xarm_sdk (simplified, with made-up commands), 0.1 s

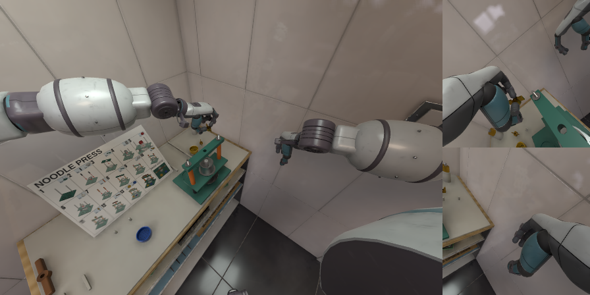R 476 -399 1033, 0 0 -100, 91 -42 0, 48, tips 21 23 153, 34 92 154, 10 92 155. L 655 -98 1114, 16 -17 -97, -47 85 -23, 3, tips 24 -43 133, 26 -78 134, 9 -55 79. Base. Head -15 46. Camera 120 -21 1540, 67 -18 -72, -26 -97 0
right.set_servo_cartesian([476.1, -398.6, 1032.9, 179.8, 0.0, 65.0])
right.set_gripper_position(345)
right.move_thumb(21.0, 23.4, 152.9)
right.move_index(33.7, 91.9, 154.2)
right.move_middle(9.5, 92.3, 154.5)
left.set_servo_cartesian([655.1, -98.3, 1114.3, -166.8, 3.1, -150.6])
left.set_gripper_position(22)
left.move_thumb(24.1, -43.0, 132.5)
left.move_index(26.3, -78.1, 134.4)
left.move_middle(8.6, -54.9, 79.2)
base.move(0.0, 0.0, 0.0)
head.move(-14.9, 45.7)

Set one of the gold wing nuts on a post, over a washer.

right.set_servo_cartesian([476.0, -398.8, 1032.7, 179.9, 0.0, 65.0])
right.set_gripper_position(349)
right.move_thumb(21.1, 23.2, 152.9)
left.set_servo_cartesian([639.9, -117.8, 1121.3, -166.7, 2.4, -160.6])
left.set_gripper_position(0)
left.move_thumb(25.2, -49.5, 129.4)
left.move_index(27.4, -71.9, 131.8)
left.move_middle(8.6, -54.9, 79.1)
